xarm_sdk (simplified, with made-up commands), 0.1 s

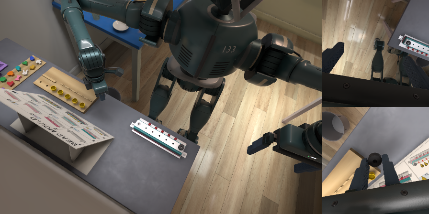R 303 -333 113, 0 0 -100, 68 73 0, 25. L 416 242 359, 0 1 -100, 0 -100 -1, 110. Base. Camera 635 -37 773, -50 -6 -86, -34 93 13
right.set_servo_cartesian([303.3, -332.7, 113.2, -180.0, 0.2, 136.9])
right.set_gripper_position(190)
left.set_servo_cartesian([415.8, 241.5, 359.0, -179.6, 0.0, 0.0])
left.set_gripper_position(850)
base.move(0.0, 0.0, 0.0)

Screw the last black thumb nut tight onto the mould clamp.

right.set_servo_cartesian([309.9, -302.5, 113.2, -180.0, 0.2, 154.4])
right.set_gripper_position(142)
left.set_servo_cartesian([416.0, 241.6, 359.0, -179.7, 0.0, 0.0])
